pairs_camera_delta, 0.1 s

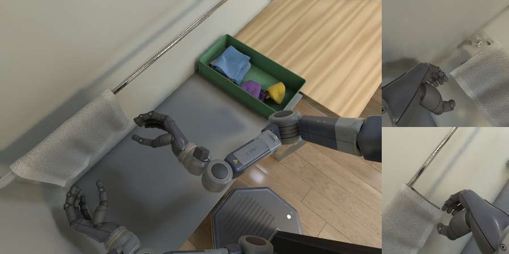R -140 6 548, -100 -2 5, 4 -92 40, 32, tips 15 24 124, 21 70 125, 4 72 125, -12 73 122, -27 75 109. L -267 158 531, -24 -88 42, 97 -24 6, 47, tips 15 -16 124, 21 -78 125, 4 -78 125, -12 -79 122, -28 -81 109. Camera 775, -3 -40 -92

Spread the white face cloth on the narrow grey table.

R: position x=-10 y=-10 z=+0 rotation rx=+0.4 ry=-0.3 rz=+0.2 grip=+2 thumb thumb_x=+0 thumb_y=-2 thumb_z=+0 index index_x=+0 index_y=+1 index_z=+0 middle middle_x=+0 middle_y=+0 middle_z=+0 ring ring_x=+0 ring_y=+1 ring_z=+0 little little_x=+0 little_y=+1 little_z=+0 | L: position x=-15 y=-9 z=+3 rotation rx=+1.1 ry=-1.3 rz=+0.2 grip=-1 thumb thumb_x=+0 thumb_y=+0 thumb_z=+0 index index_x=+0 index_y=+0 index_z=+0 middle middle_x=+0 middle_y=+0 middle_z=+0 ring ring_x=+0 ring_y=+0 ring_z=+0 little little_x=+0 little_y=+0 little_z=+0
